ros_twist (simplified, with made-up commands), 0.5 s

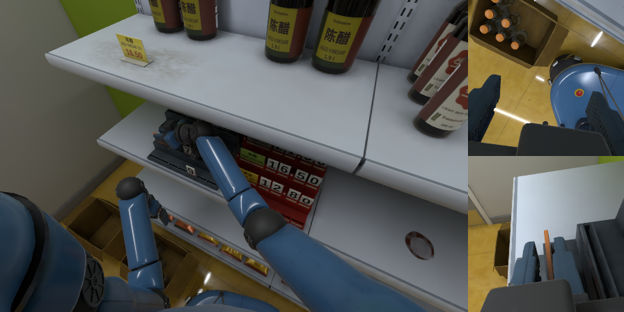R 572 393 1016, 24 85 -47, 97 -25 5, 19. L 349 386 786, 0 0 -100, 7 -100 0, 94. Base. Head 13 51. Camera 105 17 1556, 62 14 -77, 22 -98 0

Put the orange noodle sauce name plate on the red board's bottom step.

right_twist: {linear: {x: 0.000, y: 0.000, z: 0.000}, angular: {x: 0.00, y: 0.00, z: 0.00}}
right_gripper: {position: 0.000}
left_twist: {linear: {x: 0.000, y: 0.000, z: 0.000}, angular: {x: 0.00, y: 0.00, z: 0.00}}
left_gripper: {position: 0.094}
cmd_vel: {linear: {x: 0.000, y: 0.000}, angular: {z: 0.000}}
head: {pan: 0.00, tilt: 0.00}
